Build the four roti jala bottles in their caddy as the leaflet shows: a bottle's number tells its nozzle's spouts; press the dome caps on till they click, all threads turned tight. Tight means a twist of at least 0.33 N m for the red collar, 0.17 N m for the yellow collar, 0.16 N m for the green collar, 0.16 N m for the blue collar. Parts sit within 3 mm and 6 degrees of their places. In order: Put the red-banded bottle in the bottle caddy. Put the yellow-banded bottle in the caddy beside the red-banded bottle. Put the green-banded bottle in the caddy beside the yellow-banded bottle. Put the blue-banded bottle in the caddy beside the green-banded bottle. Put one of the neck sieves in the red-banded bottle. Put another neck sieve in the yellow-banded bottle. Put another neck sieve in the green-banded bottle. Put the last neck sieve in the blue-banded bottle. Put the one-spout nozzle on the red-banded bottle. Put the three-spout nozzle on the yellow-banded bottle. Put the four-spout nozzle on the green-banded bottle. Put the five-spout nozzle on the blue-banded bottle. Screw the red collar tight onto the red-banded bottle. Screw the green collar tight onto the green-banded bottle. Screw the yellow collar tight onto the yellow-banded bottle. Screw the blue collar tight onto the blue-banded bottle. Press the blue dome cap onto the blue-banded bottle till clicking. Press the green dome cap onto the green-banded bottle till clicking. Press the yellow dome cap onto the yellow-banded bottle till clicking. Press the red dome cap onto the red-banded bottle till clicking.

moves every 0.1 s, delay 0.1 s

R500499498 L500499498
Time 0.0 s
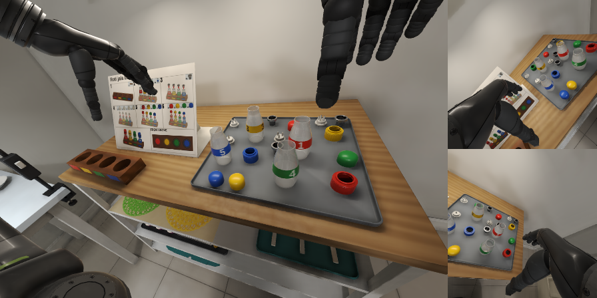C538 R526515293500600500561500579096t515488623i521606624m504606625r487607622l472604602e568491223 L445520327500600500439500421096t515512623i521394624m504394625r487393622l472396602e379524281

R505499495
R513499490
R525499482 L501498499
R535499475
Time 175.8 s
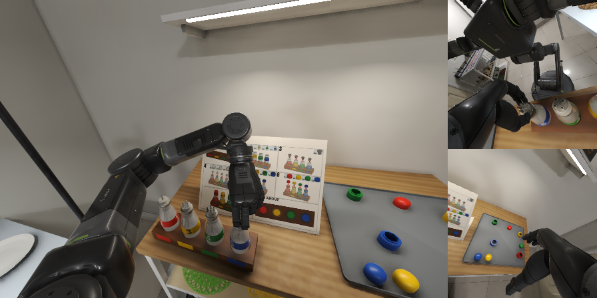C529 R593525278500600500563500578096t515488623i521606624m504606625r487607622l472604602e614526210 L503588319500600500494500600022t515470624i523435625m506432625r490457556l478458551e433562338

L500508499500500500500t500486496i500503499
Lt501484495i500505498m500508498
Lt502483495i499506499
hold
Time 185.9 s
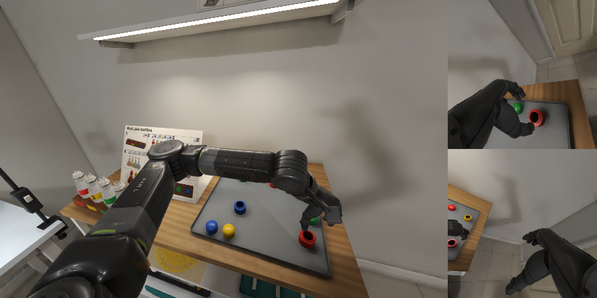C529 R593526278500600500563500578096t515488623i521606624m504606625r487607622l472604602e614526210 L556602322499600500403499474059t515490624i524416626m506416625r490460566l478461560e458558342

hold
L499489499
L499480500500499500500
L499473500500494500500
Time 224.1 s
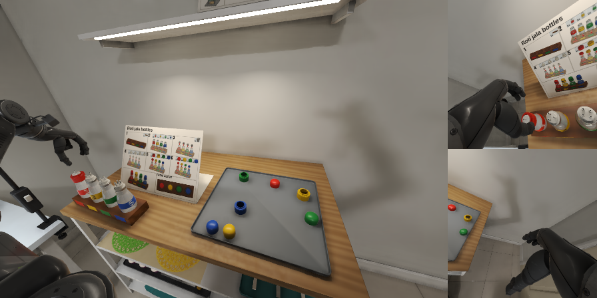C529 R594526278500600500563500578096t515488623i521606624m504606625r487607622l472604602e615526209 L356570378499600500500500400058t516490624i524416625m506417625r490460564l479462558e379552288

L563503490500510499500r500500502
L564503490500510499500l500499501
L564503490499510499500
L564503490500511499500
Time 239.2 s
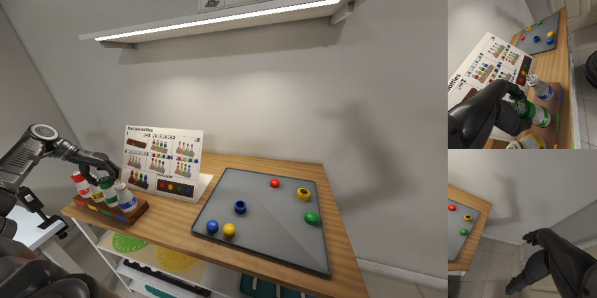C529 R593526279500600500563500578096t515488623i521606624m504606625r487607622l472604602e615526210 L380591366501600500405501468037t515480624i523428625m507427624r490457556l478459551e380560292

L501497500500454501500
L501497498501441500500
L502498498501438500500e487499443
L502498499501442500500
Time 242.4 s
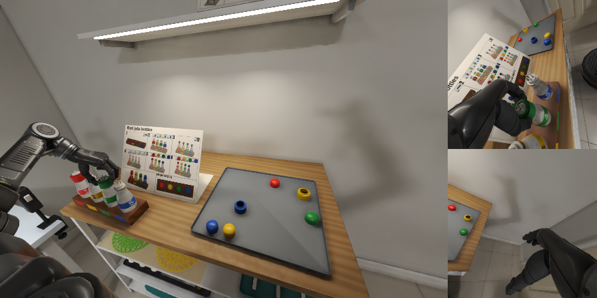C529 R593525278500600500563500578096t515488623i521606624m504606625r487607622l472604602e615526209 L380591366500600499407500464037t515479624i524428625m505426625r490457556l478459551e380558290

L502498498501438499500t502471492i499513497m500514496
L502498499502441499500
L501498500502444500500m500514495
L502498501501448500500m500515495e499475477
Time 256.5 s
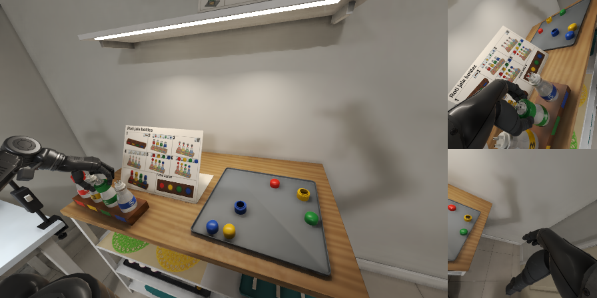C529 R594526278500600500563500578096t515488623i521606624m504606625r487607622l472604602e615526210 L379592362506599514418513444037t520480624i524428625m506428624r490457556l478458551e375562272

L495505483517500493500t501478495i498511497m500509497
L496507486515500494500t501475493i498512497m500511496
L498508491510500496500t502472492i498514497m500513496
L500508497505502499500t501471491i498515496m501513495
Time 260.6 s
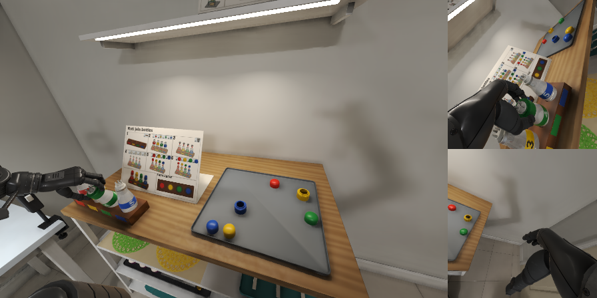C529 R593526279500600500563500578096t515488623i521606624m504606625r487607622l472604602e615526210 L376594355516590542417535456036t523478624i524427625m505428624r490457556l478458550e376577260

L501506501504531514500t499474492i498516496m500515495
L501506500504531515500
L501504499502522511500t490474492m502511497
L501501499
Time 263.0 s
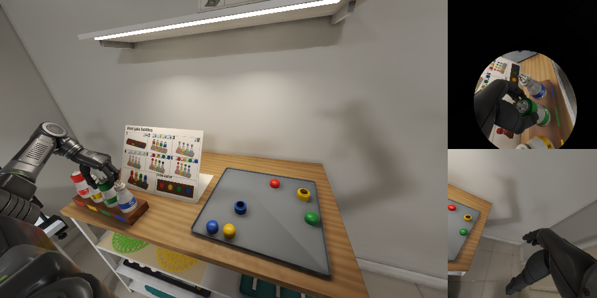C529 R594526278500600500563500578096t515488623i521606624m504606625r487607622l472604602e615526210 L380593366501600500400501493037t532479623i524425625m504429624r490457556l478458550e384558299

Lt499502500i500498500m500497500
L502497499500496500500t493510501i500492500m501490501r500502503l500502503
L502495500500488500500t489510501i500493500r500501503l500501503
L501492499500481500500t489507501i500497500m502494501r500502506l500501504
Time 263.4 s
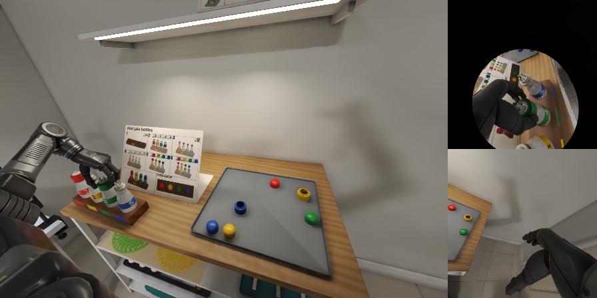C529 R594526278500600500563500578096t515488623i521606624m504606625r487607622l472604602e615526209 L380592366501600500400501492046t529483623i524421625m504423624r490457556l478458551e384558299

L500489499500478500500t492502501r500501504
L500485499500478500500t495500500l501502504
L501483499500478500500r500500502l501501504
L501483500500478500500t498500500r500500502l501501503
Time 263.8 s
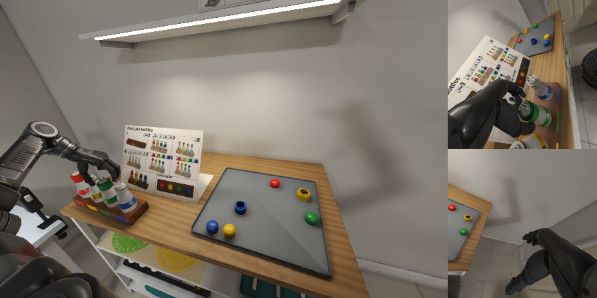C529 R594526278500600500563500578096t515488623i521606624m504606625r487607622l472604602e615526210 L380589366501600500406501466057t517489625i524417625m506417625r490459562l478460556e381559292

L501483500500478500500r500500502
L503480500500483500500r500500502l500500501
L505475499500490500500
L517475500t500501500i500499500m500499500
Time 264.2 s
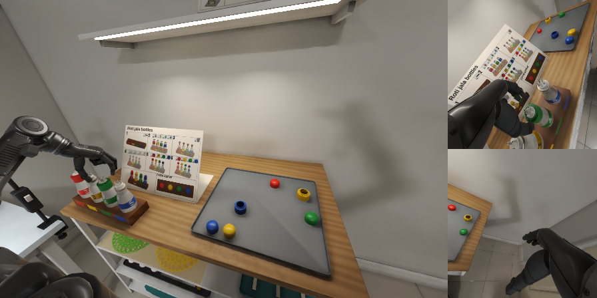C529 R594526278500600500563500578096t515488623i521606624m504606625r487607622l472604602e615526210 L380583366501600499419500442057t515489625i524418625m506417625r490459565l479461559e378558285

L535480500500498501500r500501501
L553488500500498501500
L561496500500497500500
L563500500500497499500
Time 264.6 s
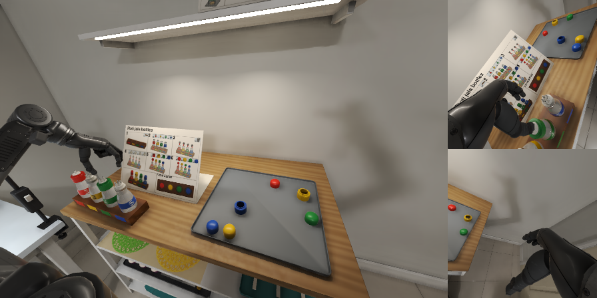C529 R594526278500600500563500578096t515488623i521606624m504606625r487607622l472604602e615526210 L392575366500600500422500438058t515490625i524417625m506417625r490460566l478461559e378557284

L564502500500497499500
L564502500501497500500
L564502500501497500500
L563502500
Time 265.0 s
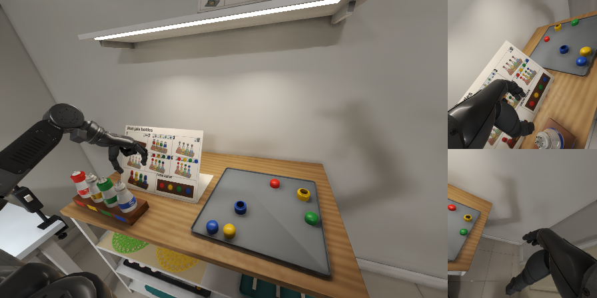C529 R593526279500600500563500578096t515488623i521606624m504606625r487607622l472604602e615526210 L415576366500600500424500435058t515490624i524417625m506417625r490460566l478461559e378557284

L563502500500497499500
L563502500500497499500
L564502500500497499500
L564502500500497500500
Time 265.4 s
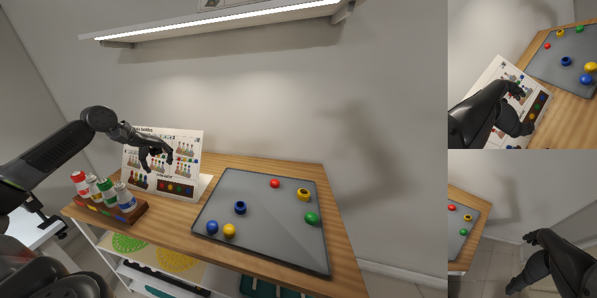C529 R593526279500600500563500578096t515488623i521606624m504606625r487607622l472604602e615526210 L439577367500600500427500432058t515490624i524417625m506417625r490460566l478461559e380555291

L563502500500497500500
L563502499500497500500
L563501499501497499500
L564501499501497500500
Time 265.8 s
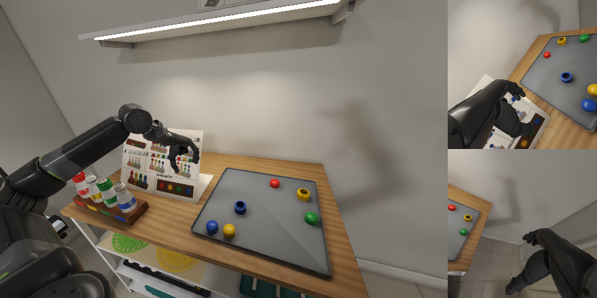C529 R593526279500600500563500578096t515488623i521606624m504606625r487607622l472604602e615526210 L463578367500600499430500429058t515490624i524417625m506417625r490460566l478461559e388556305

L563501500501497500500
L563502500500497500500
L562502500500497500500e546507538
L563502499500497500500e552504536
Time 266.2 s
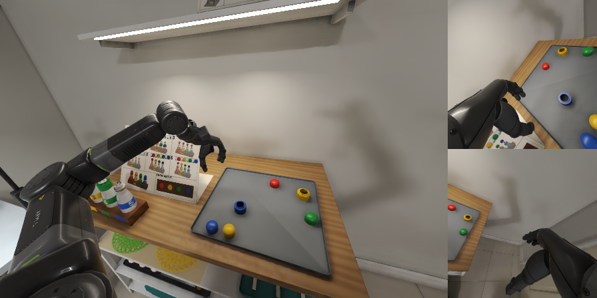C529 R593526279500600500563500578096t515488623i521606624m504606625r487607622l472604602e615526210 L486579367500600500432500426058t515490625i524417625m506417625r490460566l478461559e402559322

L563500499501497500500e552501531
L563501499501497499500e554502527
L562501499501497499500
L562502498500497500500
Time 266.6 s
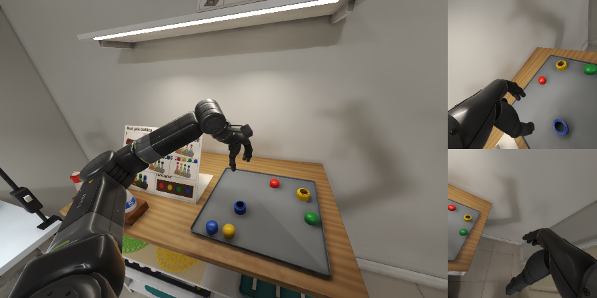C529 R593526279500600500563500578096t515488623i521606624m504606625r487607622l472604602e614526210 L510580368500600500435500424058t515490624i524417625m506417625r490460566l478461559e422560334

L562501498500497500500
L562501499501497500500
L562502499501497500500
L561504499501497500500
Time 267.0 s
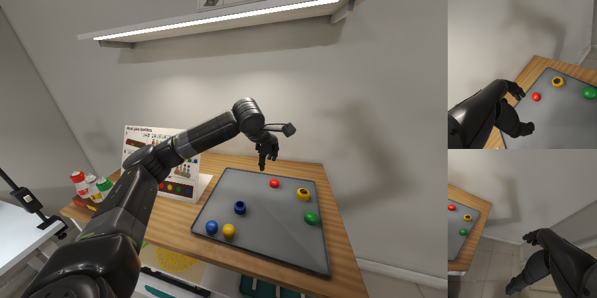C529 R593526278500600500563500578096t515488623i521606624m504606625r487607622l472604602e614526210 L534581368500600499438499421058t515490624i524417625m506417625r490460566l478461559e445560341

L561509499501497499500e558498498
L556519499501497499500e551502495
L549531499
L538542500501498499500
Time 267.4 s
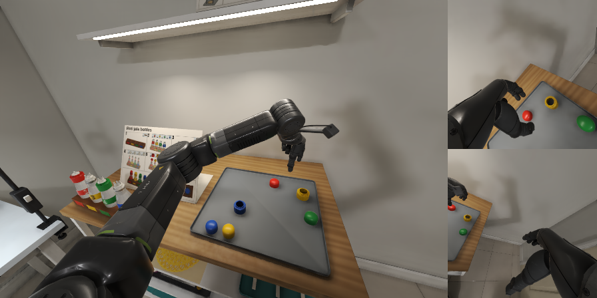C529 R593526278500600500563500578096t515488623i521606624m504606625r487607622l472604602e614526210 L557585368500600500442500419058t515490624i524417625m506417625r490460566l478461559e467559341

L526550500
L513548500
L504539500
L500524500
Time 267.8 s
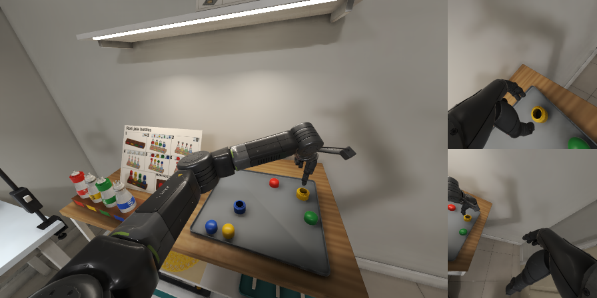C529 R593525278500600500563500578096t515488623i521606624m504606625r487607622l472604602e614526210 L568602368500600500443500418058t515490624i524417625m506417625r490460566l478461559e476567338

L499511499500500500500
hold
hold
hold
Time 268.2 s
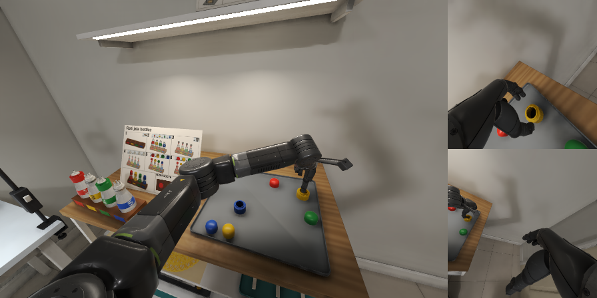C529 R593525278500600500563500578096t515488623i521606624m504606625r487607622l472604602e614526209 L569609368500600500443500418058t515490624i524417625m506417625r490460566l478461559e476571338

L499499500
hold
L498499500
L497499499
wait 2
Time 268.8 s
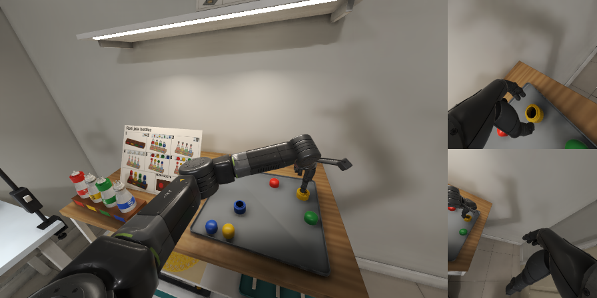C529 R593525278500600500563500578096t515488623i521606624m504606625r487607622l472604602e614526210 L569609368500600500443500418058t515490624i524417625m506417625r490460566l478461559e476571338

hold
L499510499
L499521499e499507499
L498529499
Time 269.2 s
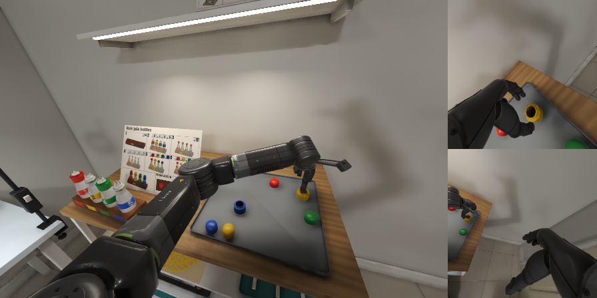C529 R593525278500600500563500578096t515488623i521606624m504606625r487607622l472604602e614526210 L568611368500600500443500418058t515490624i524417625m506417625r490460566l478461559e476571338

L499525500500500500500
L499518499
hold
hold
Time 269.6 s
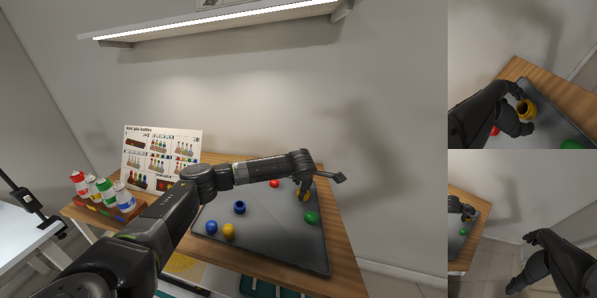C529 R593526278500600500563500578096t515488623i521606624m504606625r487607622l472604602e614526209 L568620368500600500443500418058t515490624i524417625m506417625r490460566l478461559e475575337

Lt500497500i500503500m500503500
Lt500492500i500508500m500508500
Lt500488500i500512500m500512500
Lt500489500i500512500m500512500
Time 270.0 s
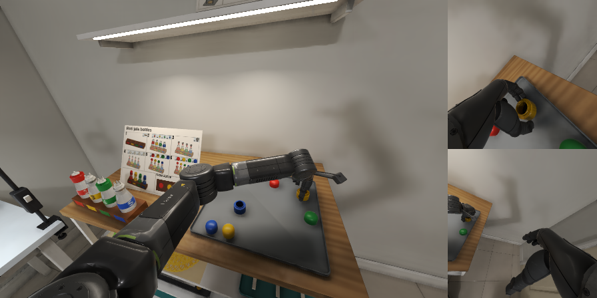C529 R593526278500600500563500578096t515488623i521606624m504606625r487607622l472604602e614526210 L568620368500600500443500418048t515485625i524422626m506422625r490460566l478461559e475575337

Lt500490500i500511500m500511500
Lt501490498i499504499m500503499r500500499l501500499
Lt502476493i499508497m500507496r500500497l501500497
Lt503465489i498513496m499512494
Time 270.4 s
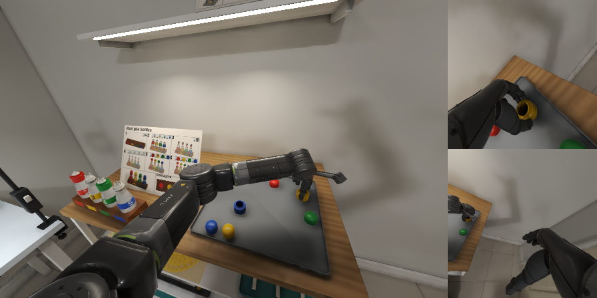C529 R593526278500600500563500578096t515488623i521606624m504606625r487607622l472604602e614526210 L568620368500600500443500418039t515482625i524428626m506428626r490460565l479461559e475575337

Lt503469490i498515496m499514495r500500497l501500497
Lt503468490i498519495m500518494r500500497
Lt503469490r500500497l500500498
Lr500500497l500500498
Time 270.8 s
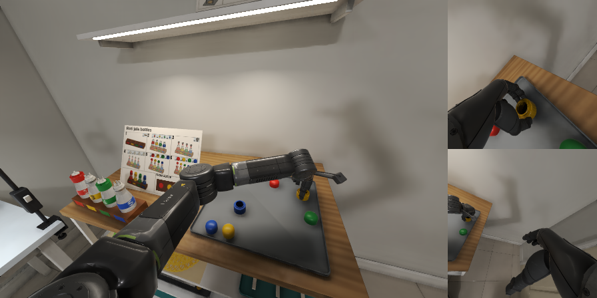C529 R593526278500600500563500578096t515488623i521606624m504606625r487607622l472604602e614526210 L568620368500600500443500418037t515479624i524427625m506427625r490460561l479461555e475575337

hold
Lt503468490m499517495r500499497l500499498
L499492500
L499481500
L496466500r500499499l500499499
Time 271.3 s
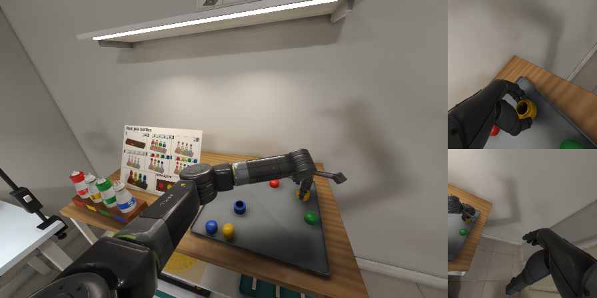C529 R593526278500600500563500578096t515488623i521606624m504606625r487607622l472604602e614526210 L568620368500600500443500418037t515480624i525428625m506427625r490460558l479460552e475575337

L491453499500499500500
L479448500500497500500e486476506
L465452500500494500500r499499499l500499499e474477508
L452463501500492500500
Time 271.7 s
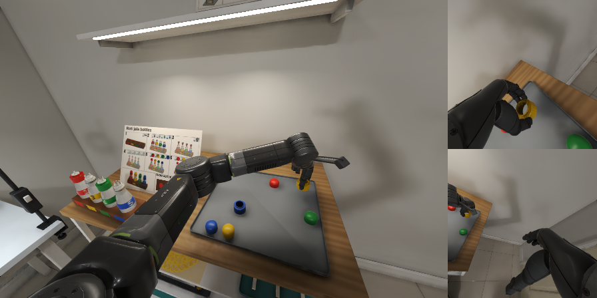C529 R593526278500600500563500578096t515488623i521606624m504606625r487607622l472604602e614526210 L565605368500600500444500417037t515480624i525428625m506428625r490459557l478459551e473569339

L444476501500491500500
L439484502499491500500
L437488501499491501500
L436489501499491501500
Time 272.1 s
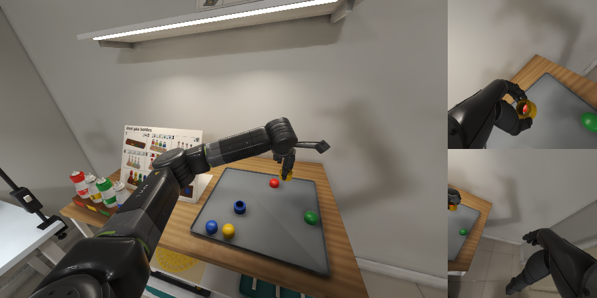C529 R593526278500600500563500578096t515488623i521606624m504606625r487607622l472604602e614526210 L546594369501600501454501411037t515480624i525428625m506428625r490458556l478458551e457564341

L437490501500491501500
L437490501500490500500e447493491
L438489501499490500500
L438488501499490500500
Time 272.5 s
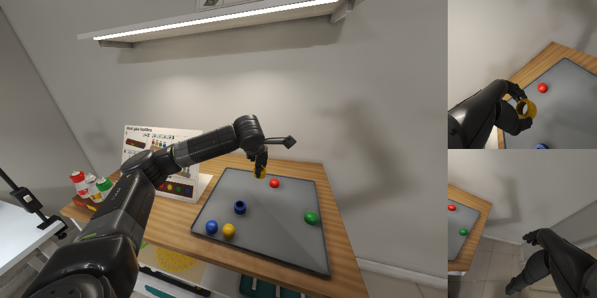C529 R593526278500600500563500578096t515488623i521606624m504606625r487607622l472604602e614526210 L522590369501600501465501406037t515480624i525428625m506428625r490458556l478458551e437563339

L438489501499491501500
L438489501500491501500
L438489500500491501500
L438489500500490501500
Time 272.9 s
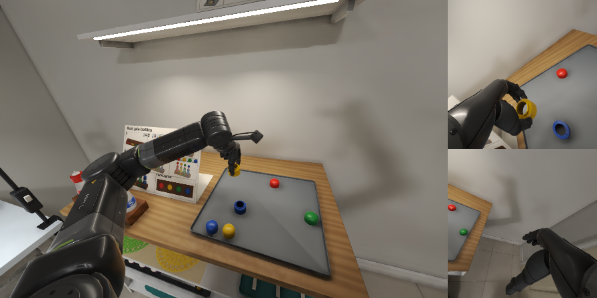C529 R593526278500600500563500578096t515488623i521606624m504606625r487607622l472604602e615526210 L499586370501600500477500403037t515480624i525428625m506428625r490458556l478458551e418561332

L438489500499490500500
L439488501500490500500
L438488501500491500500
L439488500500491501500t504467490m500517494r500499500
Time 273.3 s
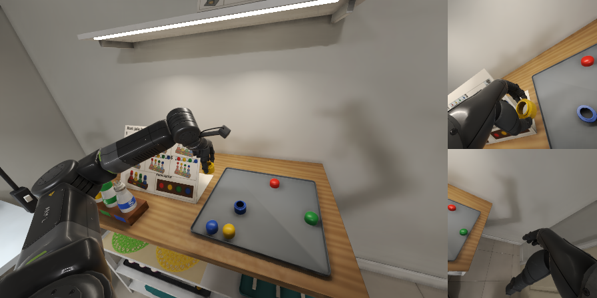C529 R593526279500600500563500578096t515488623i521606624m504606625r487607622l472604602e615526210 L475583370501600500490500401037t515480624i525428625m506428625r490458556l478458551e401558321

L439489500500491501500
L439488500500490501500
L439489501500490500500e475499464
L439488501500490500500
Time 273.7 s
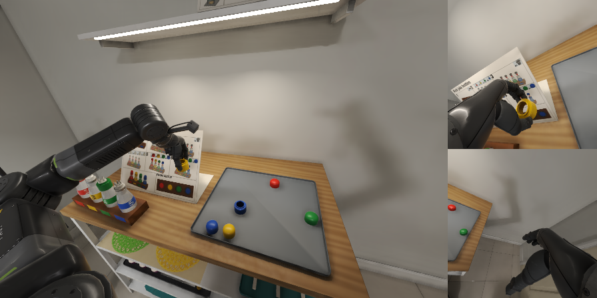C529 R593526279500600500563500578096t515488623i521606624m504606625r487607622l472604602e615526210 L452579371500600500502500400037t516480624i525428625m506428625r490457556l478458551e388556306

L438489501500491500500
L438488501500491501500
L439488501500491501500
L440488500500490500500
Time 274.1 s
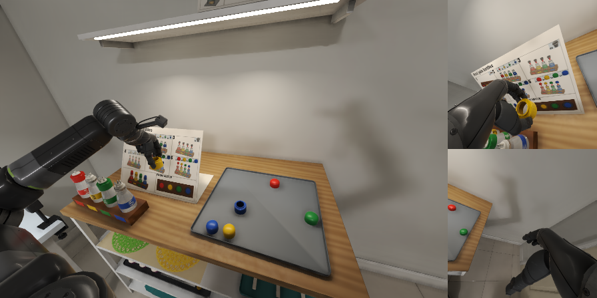C529 R593526279500600500563500578096t515488623i521606624m504606625r487607622l472604602e615526210 L428575371500600500514500401037t516480624i525428625m506428625r490457556l478458551e381556293

L439489501500490500500
L439489501500490500500e494502483
L439489501500491501500
L439489501500491501500
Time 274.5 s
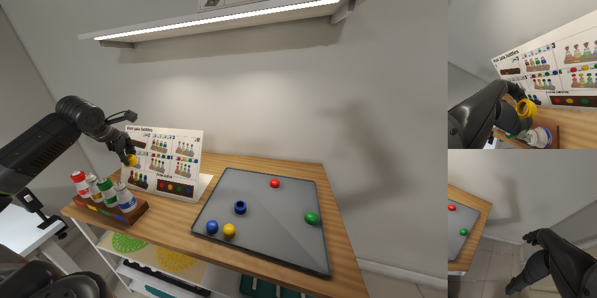C529 R593526278500600500563500578096t515488623i521606624m504606625r487607622l472604602e615526210 L404571372501600500527500404037t516480624i525428625m506428625r490457556l478458551e378555285

L440488501500491501500
L440489501500490501500
L440491501500490501500
L444502501501491501500
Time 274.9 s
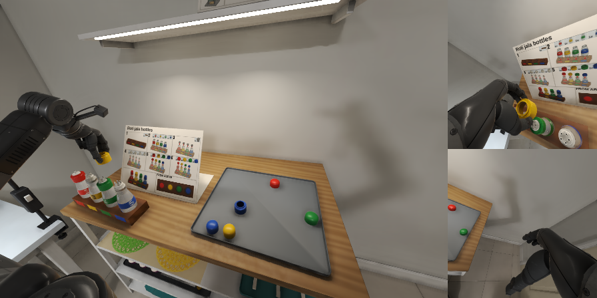C529 R593526278500600500563500578096t515488623i521606624m504606625r487607622l472604602e615526210 L381567372500600500538499408037t516480624i525428625m506428625r490457556l478458551e377555281

L455520501501493500500
L470531500500495500500
L485532500
L496521500e498508494
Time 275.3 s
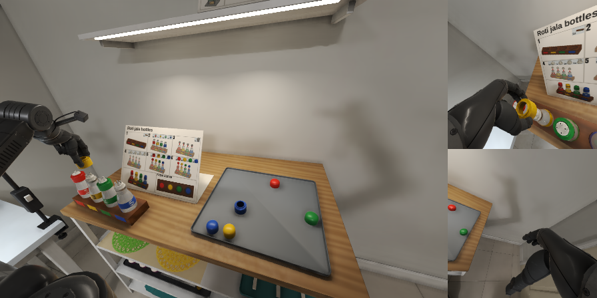C529 R593526278500600500563500578096t515488623i521606624m504606625r487607622l472604602e615526210 L362573372501600500547499412037t516480624i525428625m506428625r490457556l478458551e376555279

L502510500e499506497
Le500504499
hold
hold
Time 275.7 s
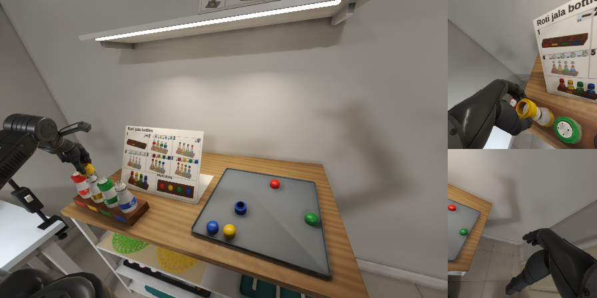C529 R594526279500600500563500578096t515488623i521606624m504606625r487607622l472604602e616527210 L361579372501600500548500412037t516480624i525428625m506428625r490457556l478458551e376558277

hold
L501499500
L502499500
hold
hold
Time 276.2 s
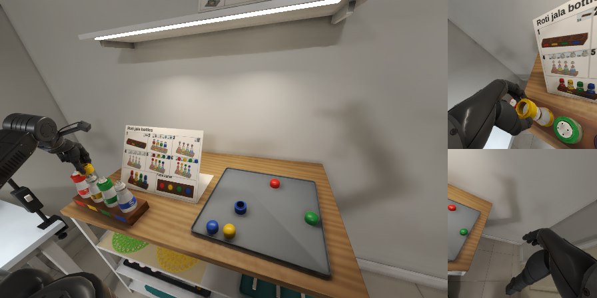C529 R594526278500600500563500578096t515488623i521606624m504606625r487607622l472604602e615526210 L361579372501600500548500412037t516480624i525428625m506428625r490457556l478458551e376558277

L502498500
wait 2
L498506502494500497500
L496514505487500494500
L496518508483500491500
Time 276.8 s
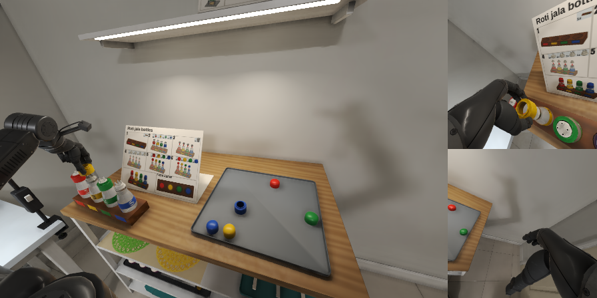C529 R594526278500600500563500578096t515488623i521606624m504606625r487607622l472604602e615526210 L361580373503600496548495412037t516480624i525428625m506428625r490457556l478458551e376557279

L498516508484500492500
L500510504490500495500
L501506499
L502501494
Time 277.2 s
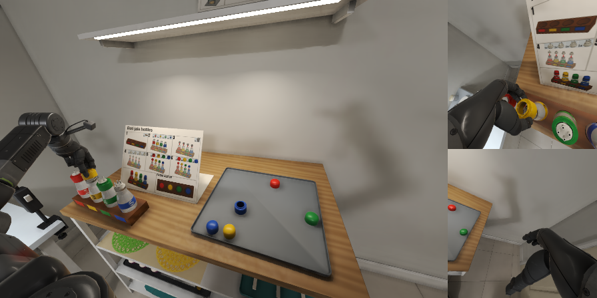C529 R594526278500600500563500578096t515488623i521606624m504606625r487607622l472604602e615526209 L360586374512597478546475415037t516480624i525428625m506428625r490457556l478458551e380555290

L504499492
L504499493504500503500
L503500495509500505500i496519495m500517493
L503500495513500507500
